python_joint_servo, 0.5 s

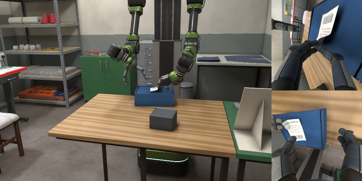R joints 5 16 84 59 -106 92, 543 -131 958, -4 30 -95, 12 -94 -31, 115, tips 0 -66 146, 12 66 146, -12 66 147. L joints -4 21 69 20 -99 -82, 555 28 929, -11 -86 -51, -18 52 -84, 0, tips 0 4 145, 12 -5 145, -12 -4 146. Torso joints 739. Base. Camera 1974 222 1344, -93 -23 -30, -23 97 -2
right.servo_j([0.094, 0.271, 1.468, 1.033, -1.847, 1.598])
right.gripper.move(0.115)
right.move_thumb(0.000, -0.066, 0.146)
right.move_index(0.012, 0.066, 0.146)
right.move_middle(-0.012, 0.066, 0.147)
left.servo_j([-0.074, 0.363, 1.198, 0.347, -1.731, -1.436])
left.gripper.move(0.000)
left.move_thumb(0.000, 0.004, 0.145)
left.move_index(0.012, -0.005, 0.145)
left.move_middle(-0.012, -0.004, 0.146)
torso.move(0.739)
base.move(0.000, 0.000, 0.000)

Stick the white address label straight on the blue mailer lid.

right.servo_j([0.094, 0.270, 1.470, 1.033, -1.848, 1.599])
right.move_thumb(0.000, -0.067, 0.146)
left.servo_j([-0.087, 0.471, 1.003, 0.320, -1.819, -1.305])
left.move_thumb(0.000, 0.001, 0.143)
left.move_index(0.012, -0.004, 0.145)
left.move_middle(-0.012, 0.000, 0.145)
